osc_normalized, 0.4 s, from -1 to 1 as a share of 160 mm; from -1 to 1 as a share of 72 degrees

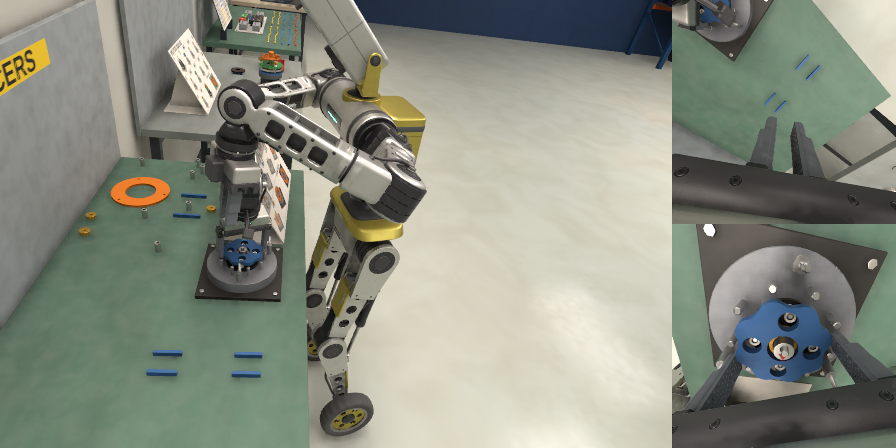R 367 139 79, 2 -15 -99, 99 15 0, 104. L 431 383 351, 12 3 -99, -24 97 0, 18. Base. Camera 511 1076 824, -32 -76 -56, -94 31 12

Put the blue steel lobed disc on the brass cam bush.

[0.006, -0.002, -0.058, 0.000, 0.000, 0.000, -0.70, 0.000, 0.000, 0.000, 0.000, 0.000, 0.000, 0.67, 0.000, 0.000, 0.000]
